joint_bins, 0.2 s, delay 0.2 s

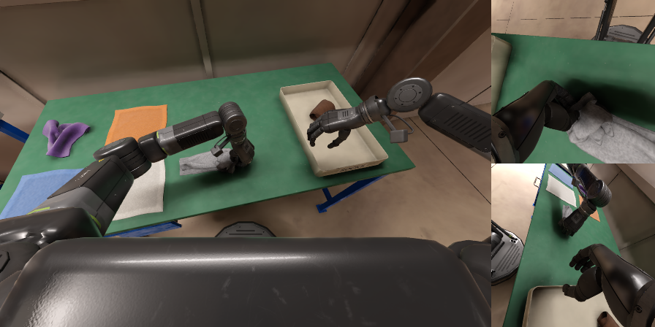R joints 64 73 -68 114 107 -61 -44, 377 -250 972, 0 1 -100, 23 97 1, 40, tips 15 19 125, 21 74 126, 4 74 125, -12 75 121, -28 76 110. L joints 56 19 -73 94 65 -90 -48, 390 42 838, 21 42 -88, 40 79 47, 2, tips 16 -41 122, 20 -59 125, 5 -59 124, -13 -56 122, -28 -58 109. Torso joints 333. Base. Head 0 60. Camera 64 -2 1407, 48 0 -88, 0 -100 0

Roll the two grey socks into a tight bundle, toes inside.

128 128 128 128 128 128 128 106 128 128 128 128 128 128 128 128 128 128 128 128 128 128 128 128 129 130 129 130 128 128 0 128 128 128 128 128 128 128 128 128 128 128 128 128 128 128 128 128 128 128 128 128
